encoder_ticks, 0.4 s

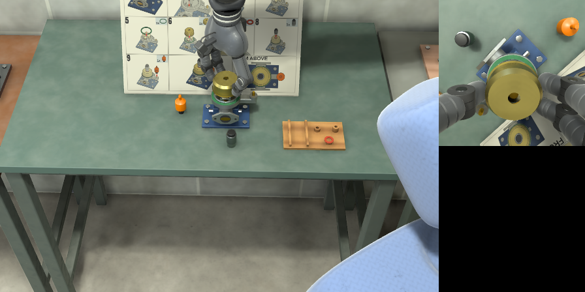R joints 122 10 -114 95 -69 28 152, 765 80 126, 3 0 -100, 93 37 3, 53, tips 0 -38 176, 15 37 178, -15 38 178. Torso joints 560. Base. Camera -232 378 1070, 64 -18 -75, -28 -96 -1
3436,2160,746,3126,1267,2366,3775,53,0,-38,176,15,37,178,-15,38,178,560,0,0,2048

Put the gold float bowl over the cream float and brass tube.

3431,2161,747,3128,1268,2361,3783,38,0,-30,175,15,32,177,-15,32,177,560,0,0,2048
